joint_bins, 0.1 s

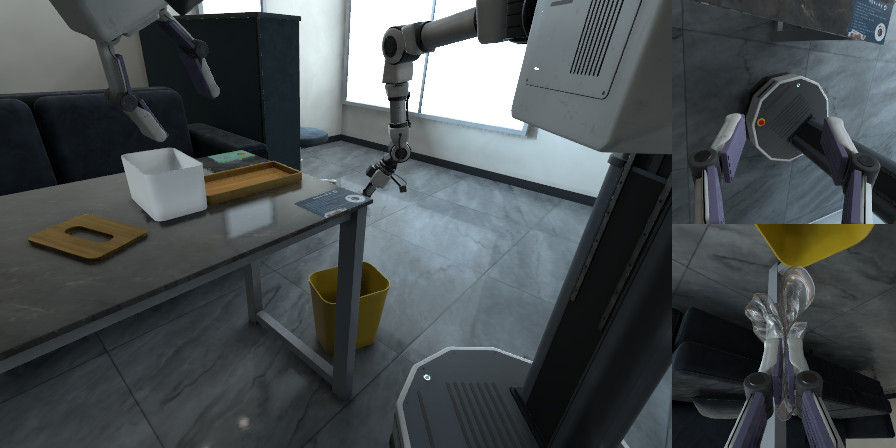R joints 81 57 89 124 -40 0, 348 -603 608, 52 -3 -86, 3 100 -1, 2. L joints 128 4 72 27 -70 -53, 626 176 1037, -17 -48 -86, -56 -67 48, 60. Torso joints 659. Camera 479 547 1096, -3 -89 -45, -100 2 4

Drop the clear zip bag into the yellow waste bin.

128 127 128 129 128 128 1 128 128 128 128 128 128 160 128
